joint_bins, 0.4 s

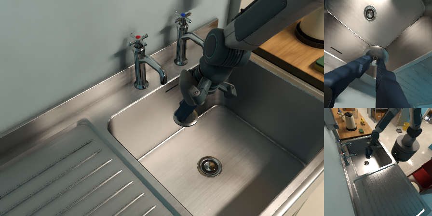R joints 3 33 112 32 19 -57, 611 12 375, 31 16 -94, -43 90 1, 19. Torso joints 267. Camera 218 427 1004, 51 -45 -73, -66 -75 -1

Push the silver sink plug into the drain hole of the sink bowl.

158 145 138 194 117 32 0 128
